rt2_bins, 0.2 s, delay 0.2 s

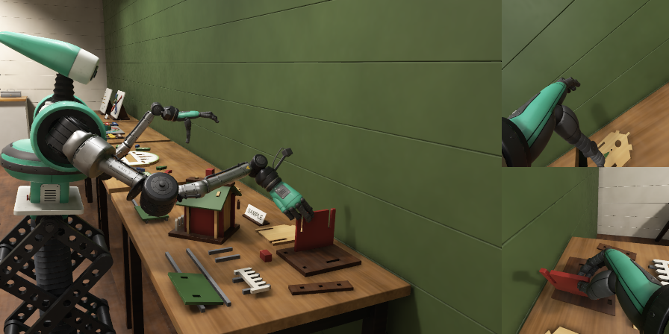R 700 -414 130, 64 3 -77, -4 -100 -7, 5, tips 15 35 125, 25 54 125, 6 56 126, -10 43 56, -22 42 51. L 599 279 295, 55 -8 -83, -83 12 -55, 96, tips 15 31 111, 21 -125 111, 4 -125 112, -13 -126 109, -30 -121 88. Base. Camera -7 -1483 576, 42 88 -23, 90 -43 2

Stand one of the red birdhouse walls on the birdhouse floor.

0 128 128 128 128 128 128 255 127 121 132 129 132 130 129 131 130 128 128 128 128 128 128 123 129 121 129 132 130 0 128 127 129 128 128 128 128 128 128 128 129 129 129 129 129 128 128 128
